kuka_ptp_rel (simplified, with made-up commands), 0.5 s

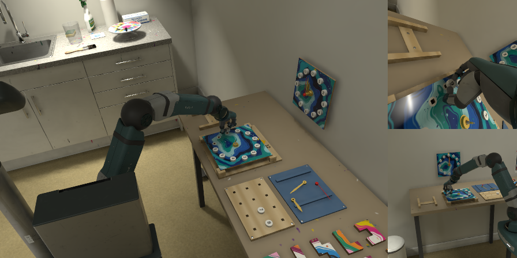R joints 61 26 92 25 -1, 376 -562 37, 0 0 -100, 49 -87 0, 10, tips 18 29 106, 18 63 109, 7 44 68. Torso joints 423. Base. Camera -611 -188 872, 77 -17 -61, -28 -96 -9

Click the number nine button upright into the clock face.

PTP_REL {A1 -0.06, A2 0.37, A3 0.41, A4 -0.77, A5 0.05}
GRIP(7.6)
